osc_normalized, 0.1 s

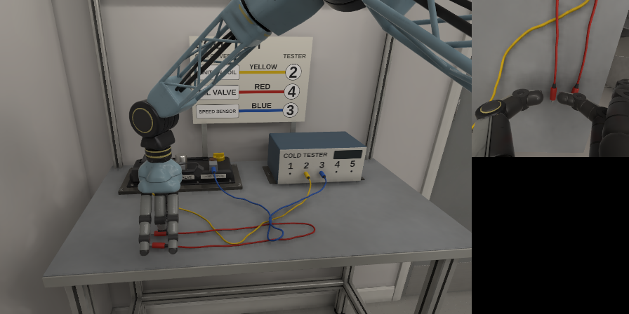R 815 174 38, -1 0 -100, -89 46 1, 23, tips 0 -24 158, 30 121 160, 0 22 160, -30 124 157. Camera 162 384 498, 77 -50 -39, -54 -84 1

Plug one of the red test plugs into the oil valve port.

[0.000, 0.000, 0.000, 0.000, 0.000, 0.000, 0.70, 0.000, 0.000, 0.000, 0.000, 0.000, 0.000, 0.000, 0.000, 0.000, 0.000, 0.000, 0.000]
